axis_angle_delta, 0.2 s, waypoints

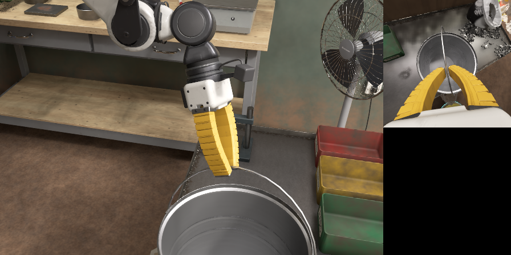R 755 -59 361, 32 -38 -87, -28 -91 29, 9. Camera 807 -601 835, -17 80 -57, 98 22 1

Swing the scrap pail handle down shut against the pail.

position: 0.8 2.2 -1.1; rotation: -0.95 0.22 0.21 7.1; gripper: 0.9
